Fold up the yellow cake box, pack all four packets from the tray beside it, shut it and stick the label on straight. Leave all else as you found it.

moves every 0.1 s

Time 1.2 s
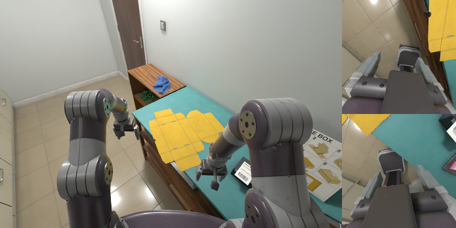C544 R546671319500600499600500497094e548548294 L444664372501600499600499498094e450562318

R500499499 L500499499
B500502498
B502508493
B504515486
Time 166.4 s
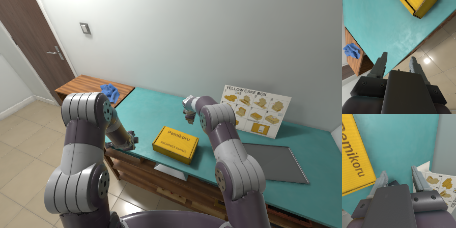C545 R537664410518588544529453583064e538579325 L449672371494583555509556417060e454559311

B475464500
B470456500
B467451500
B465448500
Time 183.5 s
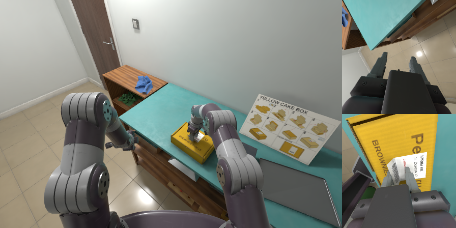C544 R538687388499600500567501574036e544590331 L448671371494583555509556417060e453559312

hold
R501500498
R501501499
R500503499
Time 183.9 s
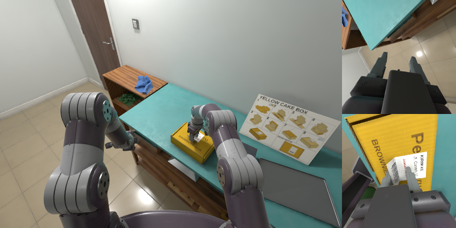C544 R538687388500600500567500574036e544590331 L448671371494583556509556418060e453559312

R500507499
R501510500
R501510500
R501503500
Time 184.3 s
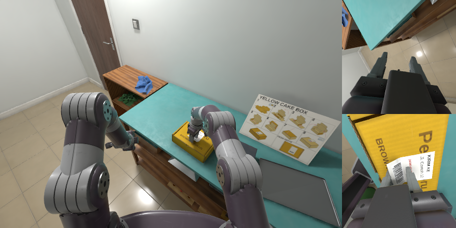C544 R538690388500600500567500574036e544591332 L448671371494583556509556418060e453559312

R500498499
R501493499500500500500
R501491499
R500493498500500500540
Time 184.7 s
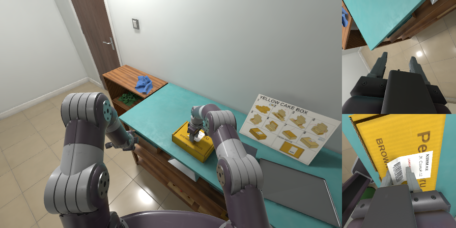C544 R538688388500600500567500574036e544590331 L448671371494583555509556418060e453559312

R500497498500500500540
R500499499500500500537
hold
hold
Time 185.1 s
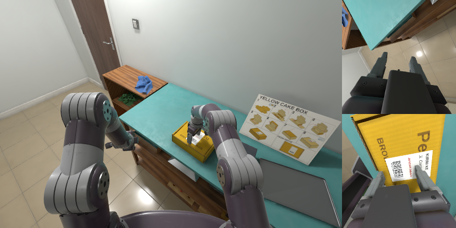C544 R538687388500600500567500574081e544590331 L448671371494583556509556418060e453559312

hold
hold
R500501499
R500503499
R500506499
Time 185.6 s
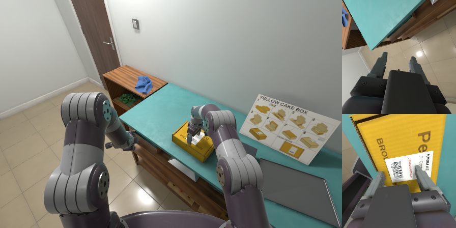C544 R538688388500600500567500574081e543590331 L448671371494583556509556418060e453559312

R500508499
hold
R500503499
hold
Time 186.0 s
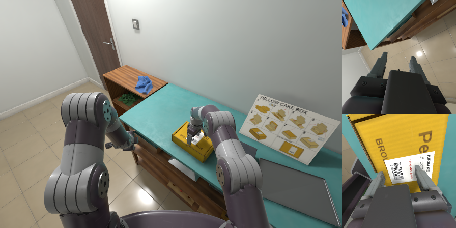C544 R538690388501600500567499574080e543591332 L448671371494583556509556418060e453559312

hold
R501495499
R500486498500500500500
R499466493504500497500
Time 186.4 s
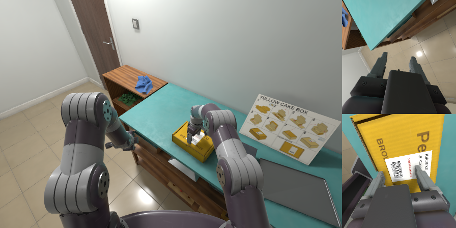C545 R538686387502600501567498574081e543589330 L448671371494583555509556417060e453559311

R499450485507500494500
R506445476507500494500
R514450469506500494500
R520453466505500494500
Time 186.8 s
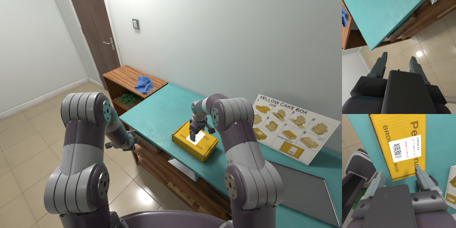C544 R541664378510599513566484573081e543567318 L448671371494583556509556418060e453559312

R520458468504500495500
R513473479502500497500
R505490491
hold
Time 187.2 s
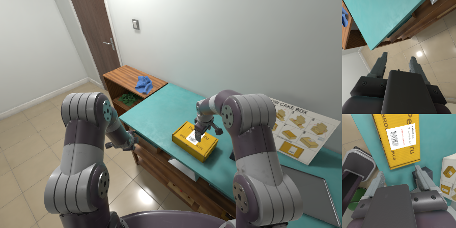C544 R546655371514598516566479573081e545556307 L448671371494583556509556418060e453559312

hold
hold
hold
R504513518501499499473
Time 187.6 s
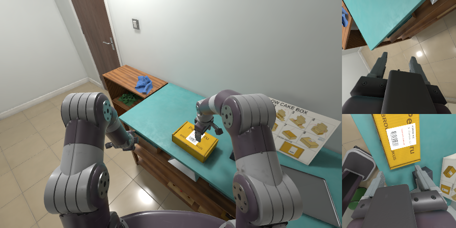C544 R546655372514598516565479573080e545556307 L448671371494583556509556418060e453559312

R507528539501499499460
R508536549501499499460
R508537550502499499460
R508537547503499499500
